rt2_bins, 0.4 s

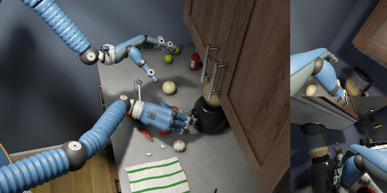R 984 -73 1004, 86 -15 -49, 11 -88 46, 22, tips 27 43 198, 28 112 200, 11 70 119, -18 65 106. L 914 85 1249, 65 -66 -38, -74 -65 -13, 154, tips 27 18 196, 37 -167 198, 7 -168 200, -22 -168 194. Camera 425 -872 2362, 24 57 -78, 92 -39 0

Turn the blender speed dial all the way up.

0 129 128 128 128 128 127 231 128 131 128 128 124 128 128 128 128 128 128 128 128 128 128 128 128 128 0 128 128 128 128 128 128 128 128 128 128 128 128
